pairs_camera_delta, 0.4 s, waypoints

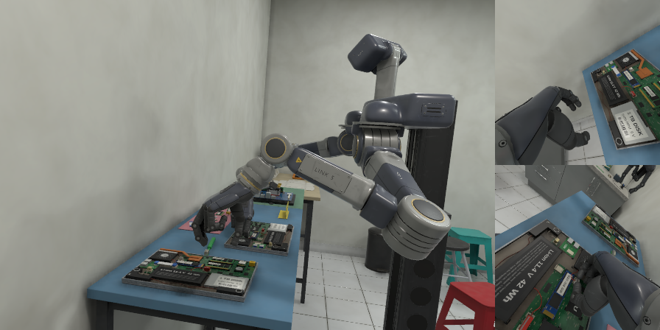R -1 256 1201, 0 98 19, -14 19 -97, 0, tips 17 37 106, 18 60 107, 7 43 73, -10 40 65, -21 39 59. L -63 166 748, -6 99 11, 100 6 3, 52, tips 15 -13 124, 24 -80 125, 7 -80 125, -10 -40 66, -22 -39 60. Base. Camera 404, 7 -99 -11

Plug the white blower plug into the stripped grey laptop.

R: position x=+0 y=-2 z=-1 rotation rx=-0.4 ry=+0.4 rz=+0.2 thumb thumb_x=+1 thumb_y=+1 thumb_z=-1 index index_x=+1 index_y=-3 index_z=-1 middle middle_x=+0 middle_y=+0 middle_z=-5 ring ring_x=+0 ring_y=+0 ring_z=-4 little little_x=+1 little_y=+0 little_z=-3 | L: position x=+0 y=+0 z=+0 grip=+1 thumb thumb_x=+0 thumb_y=+1 thumb_z=+0 ring ring_x=+0 ring_y=+0 ring_z=+0 little little_x=+0 little_y=-1 little_z=+0 | base forward=+0 left=+0 turn_left=+0.0
